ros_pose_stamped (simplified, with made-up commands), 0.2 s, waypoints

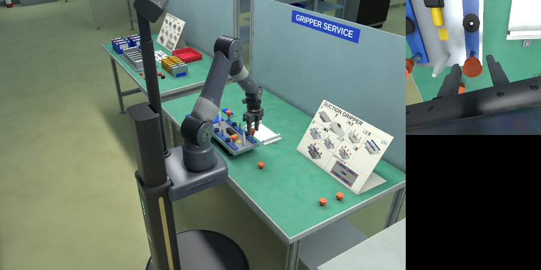R 445 135 133, 0 1 -100, 96 27 0, 46. Base. Camera -483 -1179 1140, 37 76 -54, 88 -46 -5
pose: {position: {x: 0.4448, y: 0.1345, z: 0.1333}, orientation: {x: -0.606, y: -0.795, z: -0.003, w: 0.001}}
gripper: {position: 0.0458}
base: {forward: 0.0000, left: 0.0000, turn_left: 0.000}

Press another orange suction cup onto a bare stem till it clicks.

pose: {position: {x: 0.4438, y: 0.1346, z: 0.1333}, orientation: {x: -0.606, y: -0.795, z: -0.001, w: 0.002}}
gripper: {position: 0.0459}
base: {forward: -0.0001, left: -0.0001, turn_left: 0.000}
